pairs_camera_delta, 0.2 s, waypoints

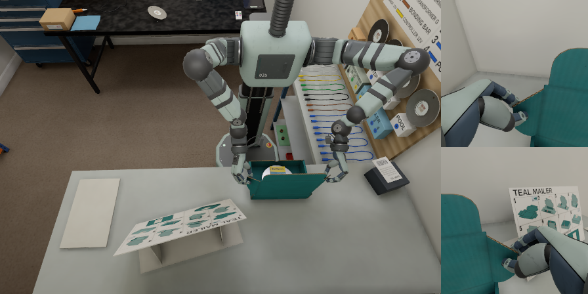R 112 131 888, 55 73 41, -61 68 -40, 5, tips 13 28 104, 17 46 105, 4 46 104, -13 45 102. L 421 125 891, -55 74 39, -63 -67 39, 5, tips 14 -27 104, 17 -45 105, 7 -45 105, -11 -44 103. Base. Camera 1874, 0 -50 -86

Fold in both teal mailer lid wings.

R: position x=-22 y=-9 z=+2 rotation rx=+3.1 ry=-10.7 rz=-8.8 grip=+20 thumb thumb_x=+0 thumb_y=-11 thumb_z=+0 index index_x=+1 index_y=+13 index_z=+0 middle middle_x=+0 middle_y=+12 middle_z=+1 ring ring_x=+1 ring_y=+15 ring_z=+0 | L: position x=+20 y=-8 z=+3 rotation rx=+2.7 ry=+11.1 rz=+9.2 grip=+19 thumb thumb_x=-1 thumb_y=+11 thumb_z=+0 index index_x=+0 index_y=-11 index_z=+0 middle middle_x=-1 middle_y=-11 middle_z=+0 ring ring_x=+1 ring_y=-17 ring_z=-1 | base forward=+0 left=+0 turn_left=+0.0
